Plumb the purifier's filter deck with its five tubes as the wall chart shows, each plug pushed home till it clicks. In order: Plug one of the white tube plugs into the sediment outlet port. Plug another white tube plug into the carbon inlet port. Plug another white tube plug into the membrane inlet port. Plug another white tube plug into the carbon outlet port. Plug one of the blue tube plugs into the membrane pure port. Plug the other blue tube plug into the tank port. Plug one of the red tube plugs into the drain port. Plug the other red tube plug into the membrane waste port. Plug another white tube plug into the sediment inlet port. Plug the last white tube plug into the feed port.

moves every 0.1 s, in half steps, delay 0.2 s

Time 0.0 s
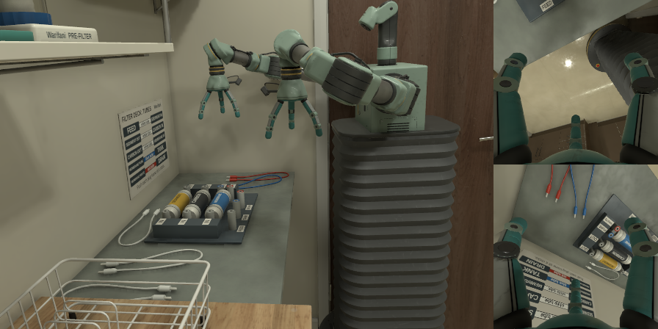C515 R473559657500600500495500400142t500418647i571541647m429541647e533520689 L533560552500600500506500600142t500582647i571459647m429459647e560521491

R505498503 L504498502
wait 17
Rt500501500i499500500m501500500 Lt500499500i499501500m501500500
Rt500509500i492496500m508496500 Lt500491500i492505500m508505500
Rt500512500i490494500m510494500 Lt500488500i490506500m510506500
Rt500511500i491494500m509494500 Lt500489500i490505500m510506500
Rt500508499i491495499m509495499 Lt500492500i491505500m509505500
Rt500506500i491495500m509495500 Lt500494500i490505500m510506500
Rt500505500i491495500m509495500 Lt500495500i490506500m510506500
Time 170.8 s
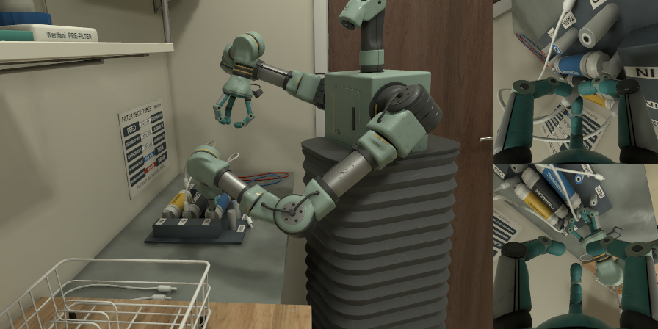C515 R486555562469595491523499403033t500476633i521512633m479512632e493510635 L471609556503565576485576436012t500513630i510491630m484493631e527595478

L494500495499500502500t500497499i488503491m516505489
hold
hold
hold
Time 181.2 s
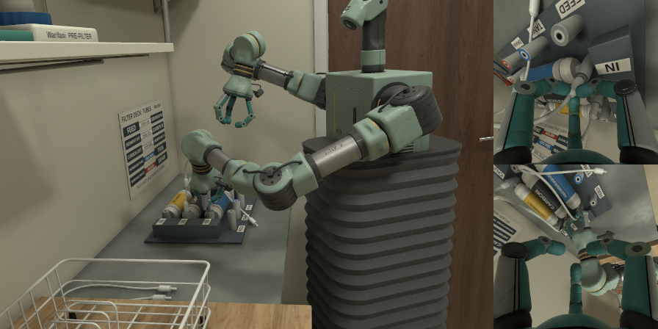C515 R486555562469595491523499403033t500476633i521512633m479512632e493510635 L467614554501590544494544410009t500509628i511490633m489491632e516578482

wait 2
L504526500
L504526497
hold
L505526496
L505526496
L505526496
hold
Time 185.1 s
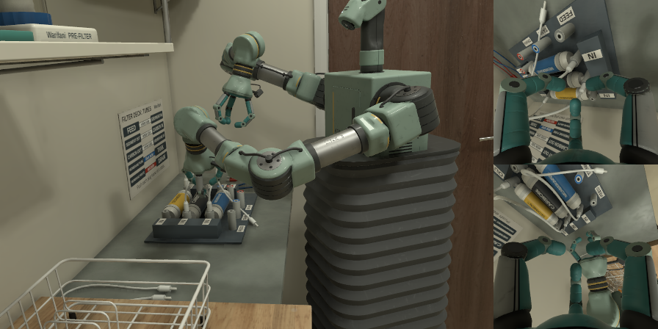C515 R486555562469595491523499403033t500476633i521512633m479512632e493510635 L466596540501590543495543410032t500524633i521487632m479487633e514566470

hold
hold
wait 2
B496502500
B485506500
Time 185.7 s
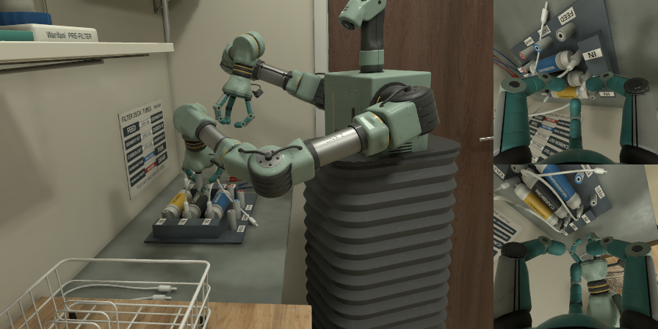C515 R486555562469595491523499403033t500476633i521512633m479512632e493510635 L466594540502590543495543410032t500524633i521487632m479487633e514565470

B470511500
B458516501
B451519501
B451519500
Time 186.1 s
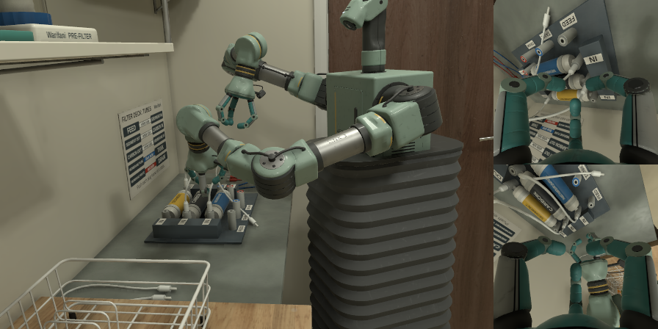C515 R492556561470595491523498403033t500476633i521512633m479512632e505509634 L473595540502590543495543410032t500524633i521487632m479487633e525565468

B457517500
B470512500
B486505500
hold
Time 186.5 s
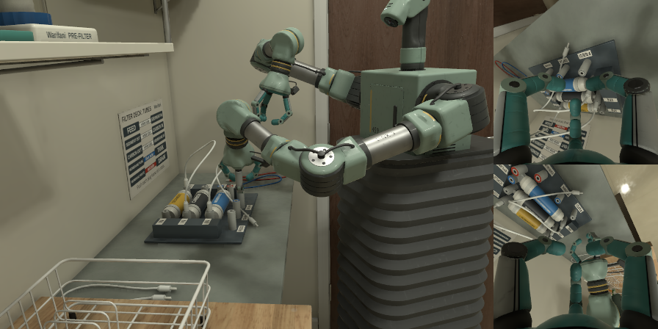C515 R516554559468594491523499403033t500476633i521512633m479512632e520509632 L496593537501590543494543410032t500524633i521487632m479487633e541565467

hold
hold
hold
hold
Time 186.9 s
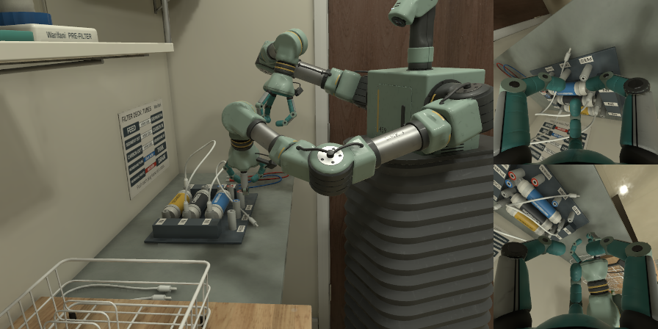C515 R515555559469595491523499403033t500476633i521512633m479512632e524510632 L496595537502590543495543410032t500524633i521487632m479487633e545565467

hold
L504498497
hold
hold
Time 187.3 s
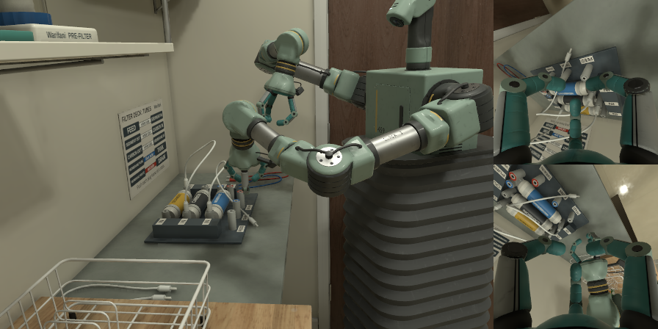C515 R518554559468594491523499403033t500476633i521512633m479512632e524509632 L498594537501590543495543410032t500524633i521487632m479487633e545565466

hold
hold
hold
hold
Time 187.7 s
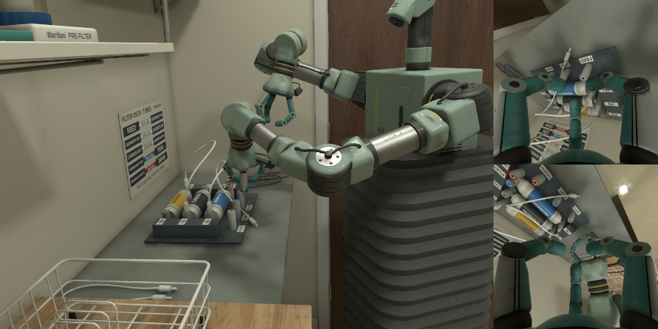C515 R516555559469595491523499403033t500476633i521512633m479512632e524510632 L497595537502590543495543410032t500524633i521487632m479487633e545565467

R503502499496508498500
R498510499491518495500
R497516501486530493500
R497520501482538491500
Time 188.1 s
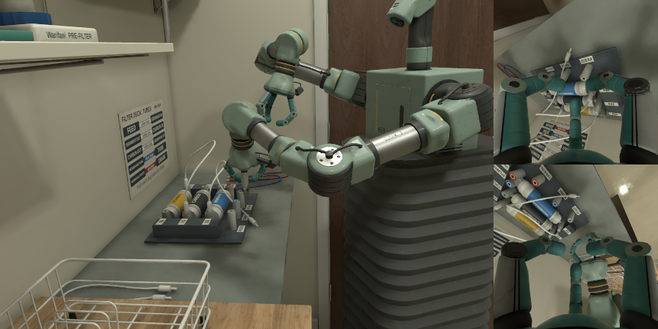C515 R517555559469595491522498402033t500476633i521512633m479512632e524510632 L497594537502590543495543410032t500524633i521487632m479487633e545565467

R499522502480542490500
R499522502479546489500
R498522504479546489500
R498522504480546487500
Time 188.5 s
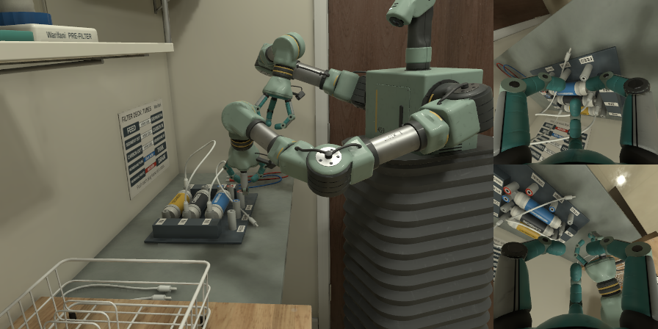C515 R516558559471595488502488401033t500476633i521512633m479512632e524513635 L497595537502590543495543410032t500524633i521487632m479487633e545565467

R498524504480546487500
R496524503480548487500
R496524503480548486500
R496524503480548486500
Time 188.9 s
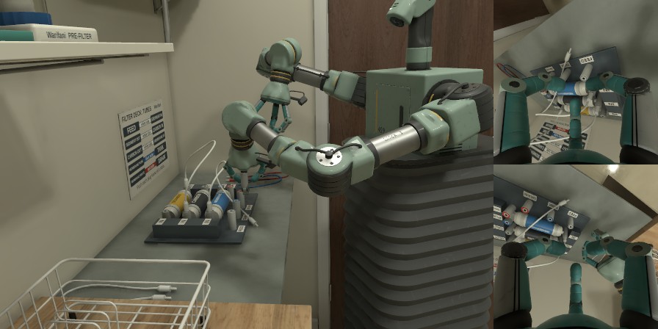C515 R515562560474595485479479405033t500476633i521512633m479512632e525515638 L497595537502590543495543410032t500524633i521487632m479487633e545565466

R498526504480546486500
R498526504482546486500
R497528505483546485500e502534519
R497528505483546485500
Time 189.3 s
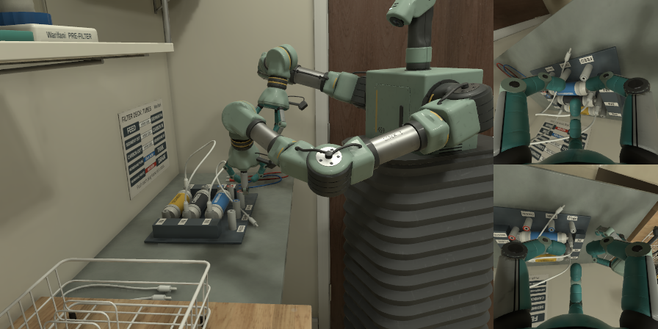C515 R514567560477595480451471418033t500476633i521512633m479512632e526519642 L497595537502590543495543410032t500524633i521487632m479487633e545565466

R495530504482546482500
R495532504482546482500
R495534504482546482500
R495534504484548483500
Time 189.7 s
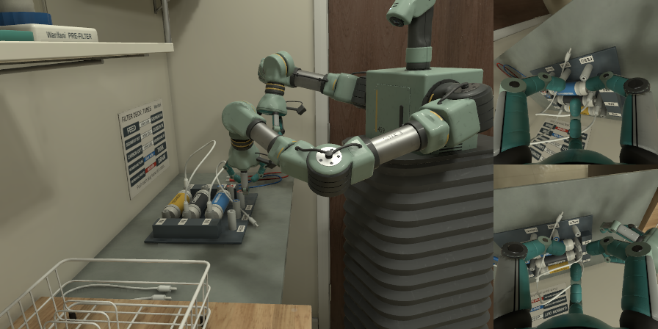C515 R513572561480595477430470436033t500476633i521512633m479512632e527523645 L497595537502590543495543410032t500524633i521487632m479487633e545565466

R495536504485548481500
R496538503485546481500
R495540504485546481500
R495542504485546481500
